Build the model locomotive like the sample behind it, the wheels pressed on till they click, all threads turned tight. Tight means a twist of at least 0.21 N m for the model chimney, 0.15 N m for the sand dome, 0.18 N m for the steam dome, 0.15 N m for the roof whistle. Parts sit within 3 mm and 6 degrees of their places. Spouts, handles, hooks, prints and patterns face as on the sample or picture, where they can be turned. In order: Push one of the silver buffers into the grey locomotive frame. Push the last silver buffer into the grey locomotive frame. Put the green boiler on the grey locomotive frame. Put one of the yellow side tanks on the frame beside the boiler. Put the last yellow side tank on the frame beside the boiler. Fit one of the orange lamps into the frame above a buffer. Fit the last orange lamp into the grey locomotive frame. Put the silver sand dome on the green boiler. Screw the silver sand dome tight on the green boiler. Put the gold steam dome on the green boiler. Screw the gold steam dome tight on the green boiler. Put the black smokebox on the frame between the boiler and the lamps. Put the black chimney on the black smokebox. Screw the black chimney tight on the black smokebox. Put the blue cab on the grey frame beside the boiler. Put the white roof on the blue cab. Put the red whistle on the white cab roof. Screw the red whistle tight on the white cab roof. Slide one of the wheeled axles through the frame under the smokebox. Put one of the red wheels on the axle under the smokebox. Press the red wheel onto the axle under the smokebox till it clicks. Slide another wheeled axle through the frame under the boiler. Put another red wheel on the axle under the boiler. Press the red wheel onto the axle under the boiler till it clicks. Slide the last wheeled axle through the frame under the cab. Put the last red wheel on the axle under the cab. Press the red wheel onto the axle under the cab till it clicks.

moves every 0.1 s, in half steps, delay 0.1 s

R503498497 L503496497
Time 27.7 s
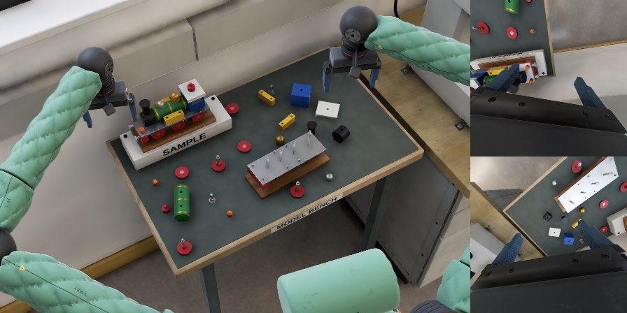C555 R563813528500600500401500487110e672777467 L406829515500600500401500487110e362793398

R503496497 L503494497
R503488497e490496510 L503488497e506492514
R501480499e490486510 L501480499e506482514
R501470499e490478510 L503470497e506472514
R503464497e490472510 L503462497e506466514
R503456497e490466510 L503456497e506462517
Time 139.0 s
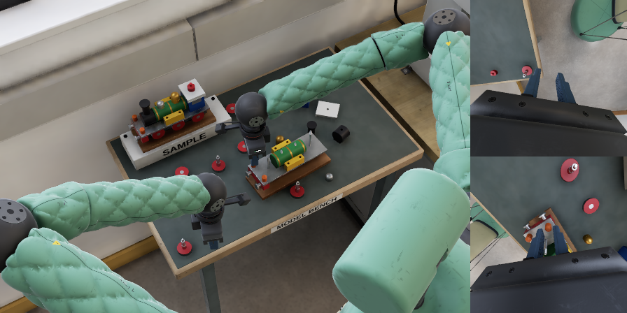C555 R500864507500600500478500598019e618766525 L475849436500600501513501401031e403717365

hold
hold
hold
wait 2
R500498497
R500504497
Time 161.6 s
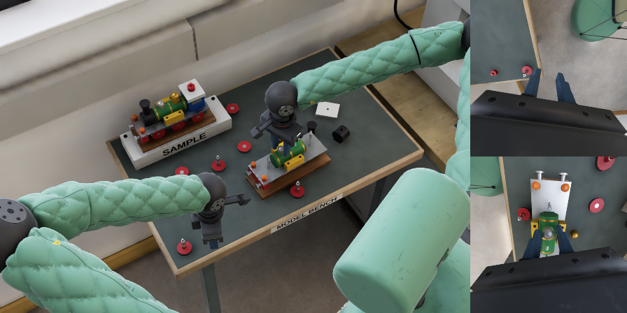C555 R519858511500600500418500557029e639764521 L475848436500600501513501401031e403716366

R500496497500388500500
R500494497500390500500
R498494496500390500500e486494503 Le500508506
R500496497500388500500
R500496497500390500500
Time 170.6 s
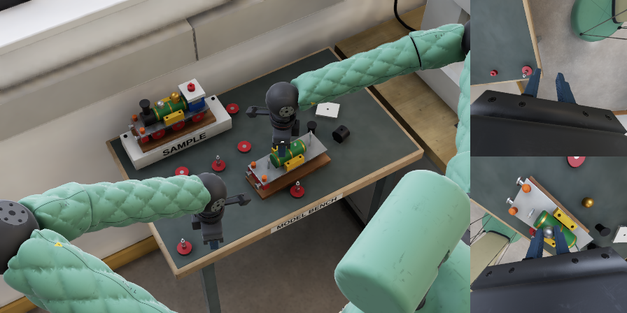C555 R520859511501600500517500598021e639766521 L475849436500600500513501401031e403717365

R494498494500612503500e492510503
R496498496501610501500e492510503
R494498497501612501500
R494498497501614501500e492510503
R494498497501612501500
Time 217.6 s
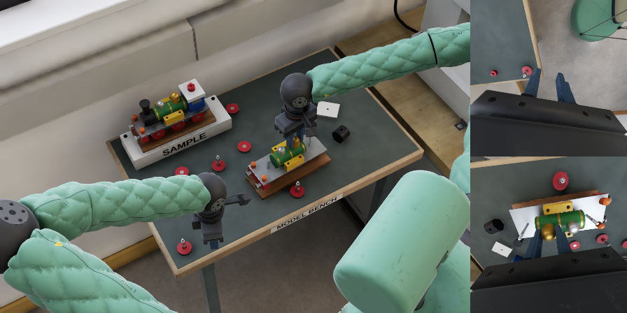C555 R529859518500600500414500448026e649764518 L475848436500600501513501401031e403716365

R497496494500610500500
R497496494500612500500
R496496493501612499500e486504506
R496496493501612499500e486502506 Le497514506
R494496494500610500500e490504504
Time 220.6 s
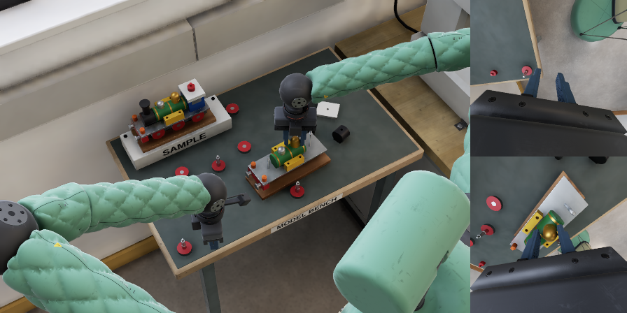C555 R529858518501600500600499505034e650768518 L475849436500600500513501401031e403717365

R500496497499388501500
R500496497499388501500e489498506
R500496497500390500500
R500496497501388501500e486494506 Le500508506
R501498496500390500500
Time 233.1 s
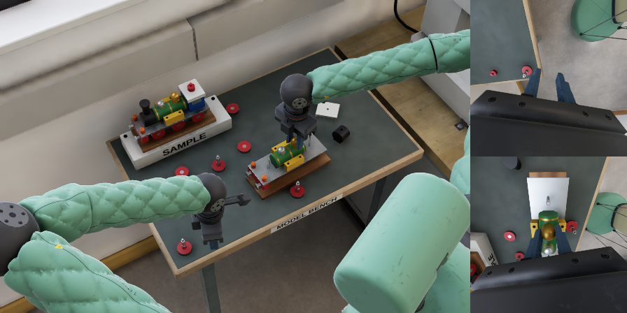C555 R529859517501600499569499428026e650769518 L475849436500600500513501401031e403717364

R499500499501508501508
R499498499500474500500
R500494497500436500500
R501494496500408500500e489496506
R501494496500394500500
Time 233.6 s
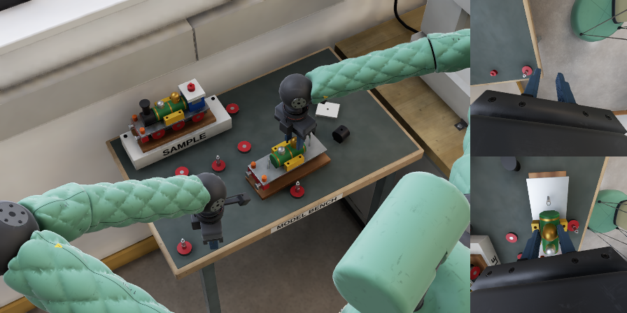C555 R528859518501600499574499433034e650769518 L475849436500600500513500401031e403717365

R500494497500394500500
R500496497500390500500e487498507
R500498497500392500500
R500496497499390501500e487494505 Le502508507
R500498497499392501500
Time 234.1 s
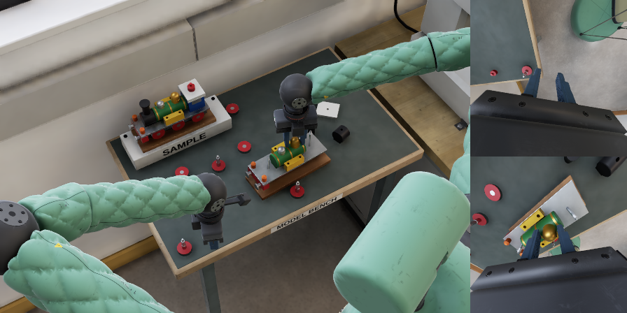C555 R529859518501600500597499523034e650768518 L475848436500600501513501401031e403717365

R500496497501390501500
R500496497501392501500e485496505
R500496497500394500500
R500496497500392500500
R501498496500392500500e487500505 Le500512506
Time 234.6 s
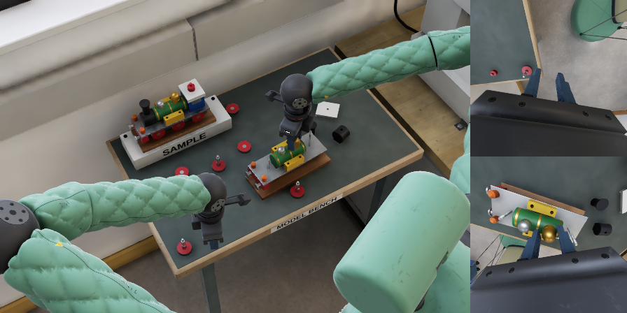C555 R529859518500600500536500593034e650766518 L475848436500600501513501401031e403716365

R500496497500392500500
R500496497500390500500
R500496497500398500500e485500505
R500498497500436500500
R500496497500474500500
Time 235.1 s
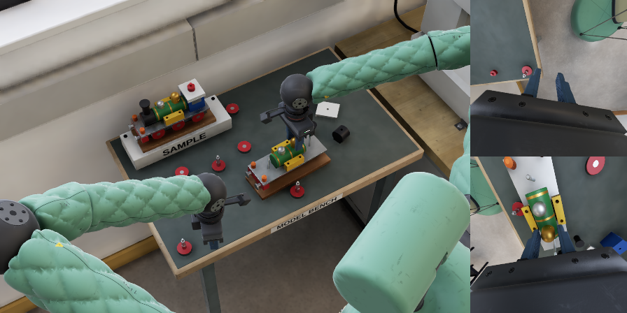C555 R529859518500600500445500584034e650766518 L475849436500600501513501401031e404717365

hold
R500496497500500500500
hold
R500498497500502500482
R500498497500516500500
R500498497500532500500
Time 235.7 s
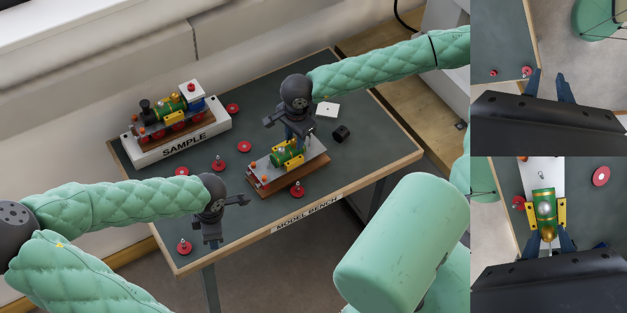C555 R529859517500600500437500577027e650766518 L475849436500600501513501401031e404717365

R499500499500540500500
R499500499500542500500e487500505
R499500499501542499500
R499500499501542499500
R499500499500542500500
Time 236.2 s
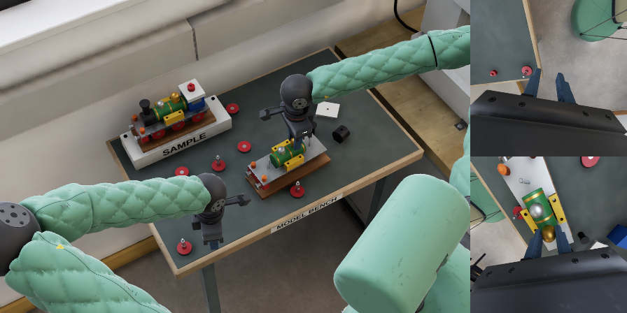C555 R529859517501600500468500595026e649766518 L475849436500600501513501401031e404717364

R499500499500540500500
R500500497500530500500
R500500497500520500500
R500500497500516500500
R500500497500514500500
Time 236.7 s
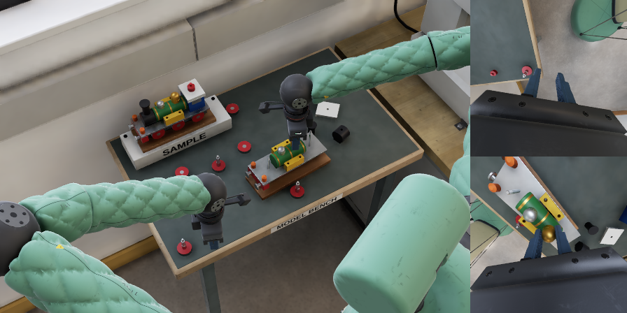C555 R529859518501600500494500600026e649767518 L475849436500600500513501401031e404717364

R500500497501514501500
R500500497501516501500
R500500497500526500500e487500505
R498500496500536500500
R498500496500540500500
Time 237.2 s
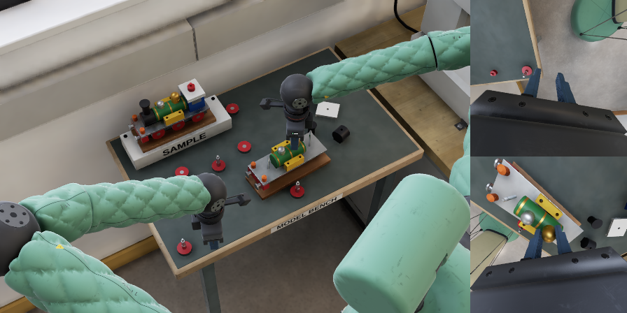C555 R529859518500600500512500599026e650767518 L475849436500600501513501401031e404717364

R498500496500542500500
R498500496500542500500
R498500496500540500500e483500506
R498500496500530500500 Le496512510
R498500496500522500500
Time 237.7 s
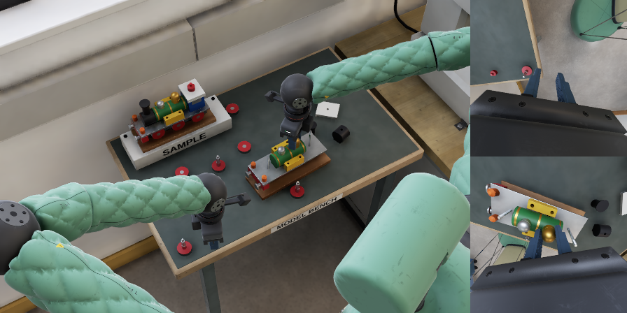C555 R529859518500600500545500589026e650767518 L475848436500600500513500401031e403717364

R498500496500516500500
R498500496500514500500
R498500496500514500500
R498500496500516500500
R498500496501526499500
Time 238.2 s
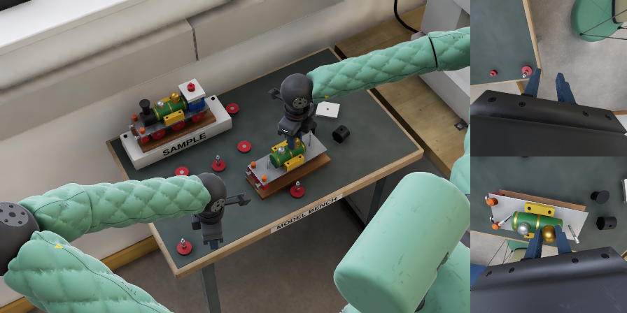C555 R529859518500600500557500582026e650767518 L475849436500600501513501401031e403717364

R498500496500534500500
R500496497500496500500
hold
hold
hold
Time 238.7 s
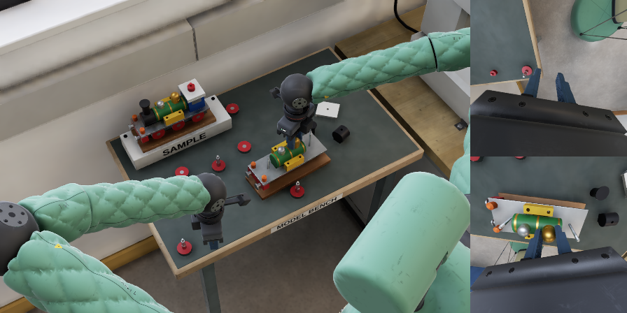C555 R529859518501600500561500579026e650768518 L475849436500600500513501401031e403717364

hold
R500498497500516500500
R500500497500530500500
R500500497500524500500
hold
hold
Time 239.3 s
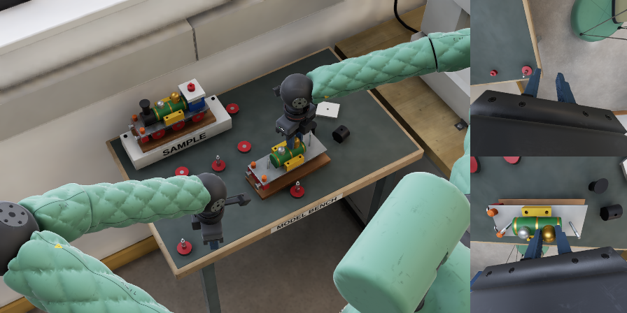C555 R529859518500600500570500571026e650768518 L475849436500600501513501401031e403717364

hold
R500498497
R500496497
R500496497500502500512
hold
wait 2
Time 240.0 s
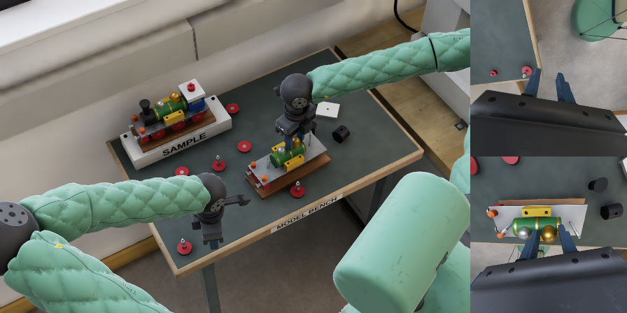C555 R529859518501600499571500570038e650768518 L475849436500600500513501401031e403717365

R500494497
R500484497
R500470497e493490502
R506456500500496500500e500484500
R513448504500490500518e506484497
R526454513500478500500
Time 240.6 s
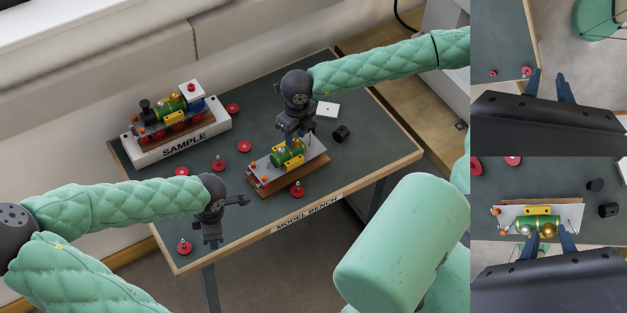C555 R529854518500600499571500571038e651766517 L475849436500600500513500401031e403718364

R537470522500466500500
R545480526500460500500
R545484529501460501500
R545488529501460501500
R546492527501460499500
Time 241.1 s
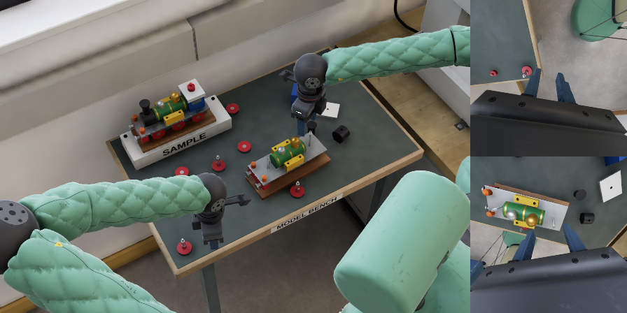C555 R538847524500600500548500588056e662765513 L475849436500600500513501401031e403717365

R546494527501460499500
R543496527500460500500
R545502529500460500500
R542506526500460500500
R539512523500460500500
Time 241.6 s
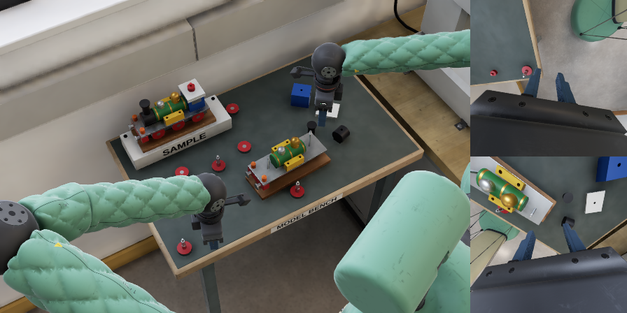C555 R550847532500600500514500599056e672766508 L475849436500600501513501401031e403717365

R533518520500460500500
R532526519501460499500
R526530516501460499500
R522536512500460500500
R520544511500460500500
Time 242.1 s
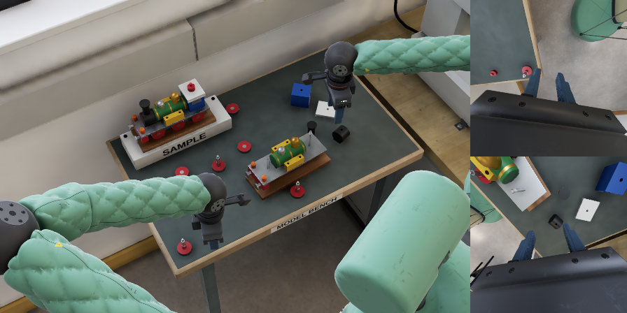C555 R559853539500600500478500597056e677768504 L475849436500600501513501401031e403717365

R519546509501460501500e492504506 Le502508507
R519548509501460501500e490504507
R517546508501460501500e486506509
R517546508500460500500
R516540507500466500500
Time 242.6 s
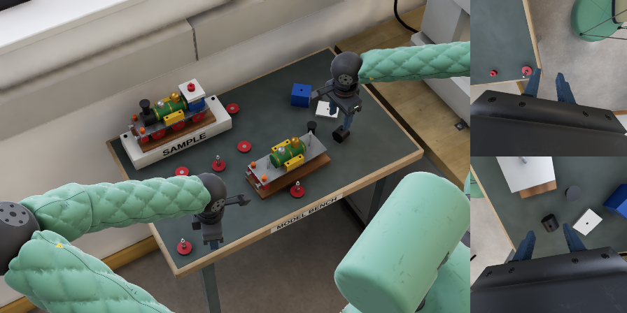C555 R563866542500600500444500583056e678770504 L475849436500600500513501401031e403717364

R514536505500472500500
R509522503500480500500
R504510501500488500500
hold
hold
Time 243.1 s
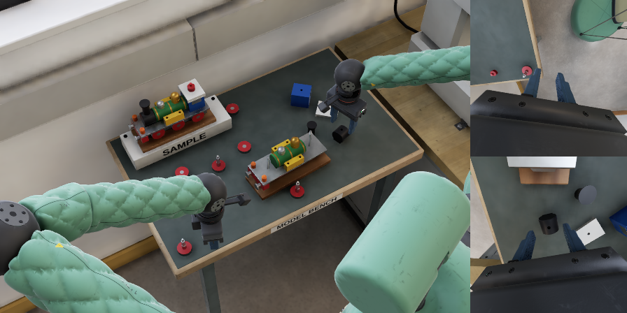C555 R566874544500600500427500568056e677771504 L475849436500600500513501401031e403717364

hold
hold
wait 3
R498504496501502499500e479490513 Le499502516
R497514497e472492518
R497528497500502500500
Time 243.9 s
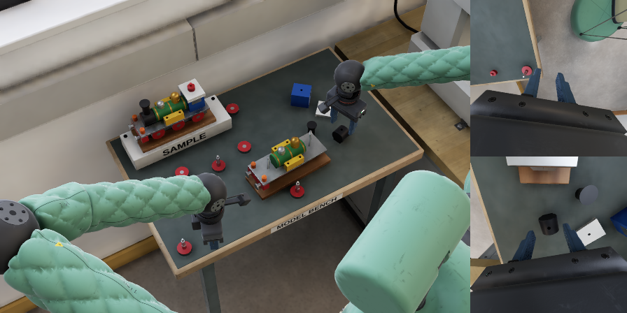C555 R566875544500600500427500569056e677771504 L475848436500600500513501401031e403717365

R500542497500502500500
R500534497
R500524497
R501514496
R501508496
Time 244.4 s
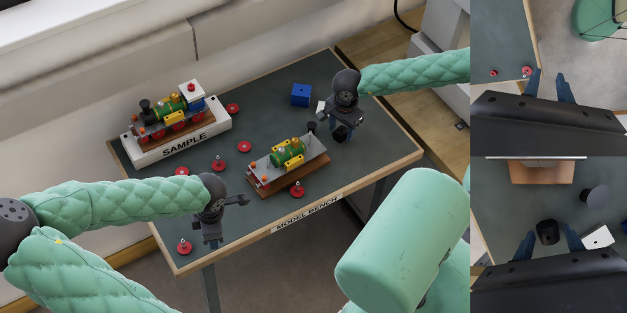C555 R566884544500600500428500569056e673771506 L475849436500600500513501401031e403716365

hold
hold
R499496499501500501478
hold
R500496497500500500500
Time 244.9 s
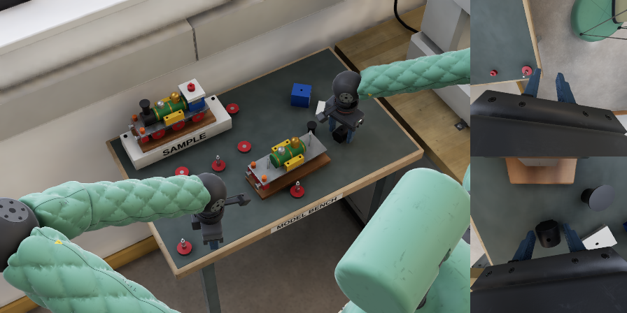C555 R566885544500600501428499569045e673772507 L475849436500600501513501401031e403716365

hold
hold
R500496497500500500492
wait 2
R500484497
R500468497
R500438497
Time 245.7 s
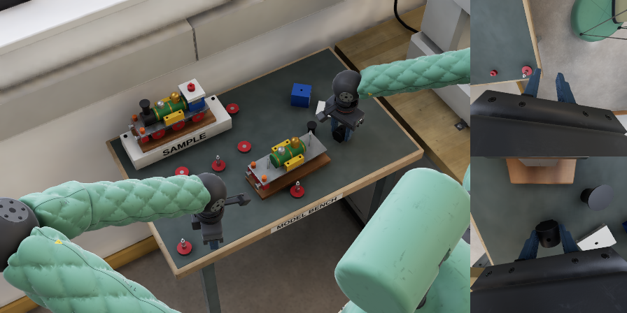C555 R566884544500600500428500569040e673772507 L475849436500600500513501401031e403716365

R501414496500502500500
R501394496
R497390494500504500500e510480496
R487394490e501480501
R475408482500504500500e489484509
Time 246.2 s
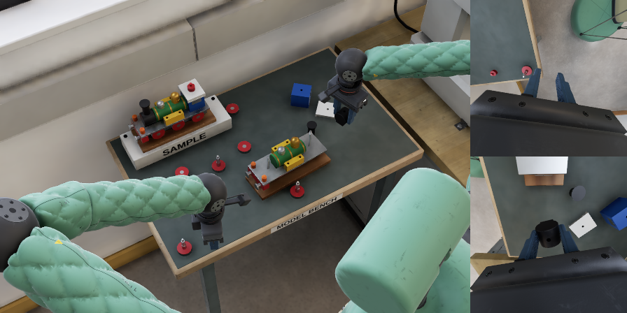C555 R566861544500600500429499571040e680768503 L475849436500600501513501401031e403716365

R461430471500506500500
R444448460500508500500
R427470450499508499500
R414484440500508500500e421490546
R408494434500510500500e412488549
